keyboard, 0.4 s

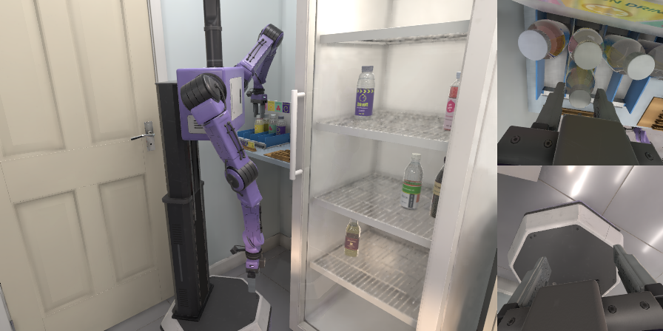R 5 872 1130, 0 100 0, -18 0 -98, 94. L 55 284 1858, 0 100 0, 64 0 -77, 44. Base. Camera 1341, -1 30 95, 100 2 0

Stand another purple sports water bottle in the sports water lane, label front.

L> r17 z6
